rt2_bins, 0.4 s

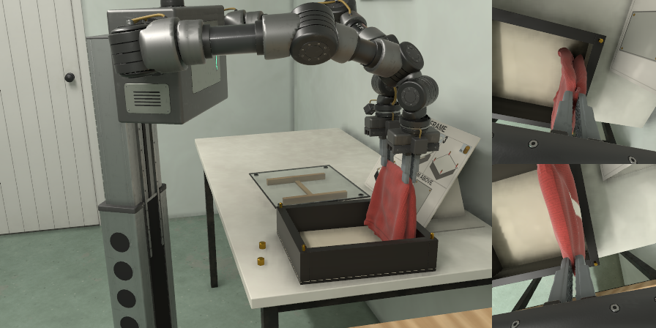R 655 -50 218, -4 9 -100, 92 39 0, 6. L 601 76 218, 3 -8 -100, 92 40 0, 6. Base. Camera 624 -1316 639, -27 92 -29, 96 27 -4

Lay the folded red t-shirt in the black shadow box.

0 134 131 122 128 128 130 239 134 131 122 128 128 128 245 128 128 128
